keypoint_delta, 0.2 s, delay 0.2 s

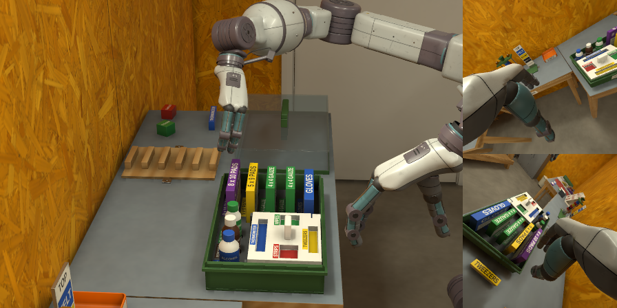R -25 742 1601, -19 98 -1, 3 0 -100, 50, tips 21 23 153, 30 93 155, 6 93 154. L 256 641 1019, 0 100 0, 100 0 5, 119, tips 21 14 152, 30 -130 154, 6 -130 154. Base. Camera 913, -1 44 90, 100 2 0

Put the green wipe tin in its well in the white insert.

R461505566538501514480500515t500501500i500500500m500499500 L500500500500500500500500500 B500500500
